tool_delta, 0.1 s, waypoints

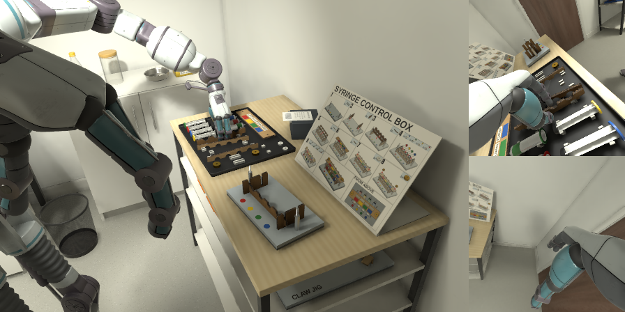R -145 195 240, 0 100 0, 99 0 -14, 119, tips 21 -14 152, 30 130 154, 6 130 155. L -101 696 1236, 1 100 0, -40 1 92, 13, tips 21 -41 153, 34 -75 155, 9 -74 154. Base. Camera 729, -4 54 84, 100 7 0

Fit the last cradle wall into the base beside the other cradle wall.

R500500500500500500500 L500500500500500499496t500496500i500504500m501502501 B500500500
